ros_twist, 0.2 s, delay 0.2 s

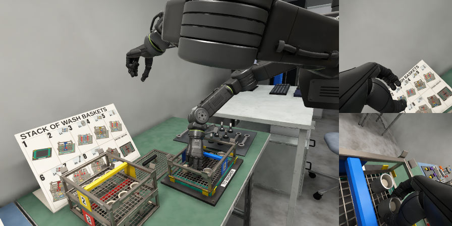R 423 171 57, 15 6 -99, -50 87 -2, 27, tips 13 18 105, 20 58 106, 5 57 105, -9 36 47, -18 35 43. L 560 280 429, 37 0 -93, -93 0 -37, 26, tips 13 -20 104, 20 -58 105, 6 -59 105, -9 -34 56, -18 -33 50. Base. Camera 97 729 502, 58 -75 -31, -80 -59 -8

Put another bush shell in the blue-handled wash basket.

right_twist: {linear: {x: 0.000, y: 0.000, z: 0.000}, angular: {x: 0.00, y: 0.00, z: 0.00}}
right_gripper: {position: 0.031}
right_thumb: {thumb_x: -0.003, thumb_y: -0.053, thumb_z: 0.009}
right_index: {index_x: 0.005, index_y: 0.041, index_z: 0.007}
right_middle: {middle_x: 0.000, middle_y: 0.031, middle_z: 0.007}
right_ring: {ring_x: 0.000, ring_y: 0.000, ring_z: 0.000}
right_little: {little_x: 0.000, little_y: 0.000, little_z: 0.000}
left_twist: {linear: {x: 0.000, y: 0.000, z: 0.000}, angular: {x: 0.00, y: 0.00, z: 0.00}}
left_gripper: {position: 0.026}
left_thumb: {thumb_x: 0.000, thumb_y: 0.000, thumb_z: 0.000}
left_index: {index_x: 0.000, index_y: 0.000, index_z: 0.000}
left_middle: {middle_x: 0.000, middle_y: 0.000, middle_z: 0.000}
left_ring: {ring_x: 0.000, ring_y: 0.000, ring_z: 0.000}
left_little: {little_x: 0.000, little_y: 0.000, little_z: 0.000}
cmd_vel: {linear: {x: 0.000, y: 0.000}, angular: {z: 0.00}}
